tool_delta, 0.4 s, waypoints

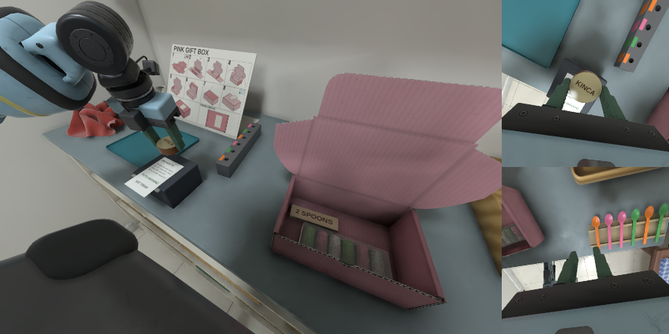R 402 189 -39, 1 100 1, 88 0 -47, 29. L -200 234 335, 4 98 21, 97 1 -25, 55. Base. Head 27 43. Camera 374, 0 69 73, 100 0 0

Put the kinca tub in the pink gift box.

R500500499500500500500 L451644487498499507497 B500500500
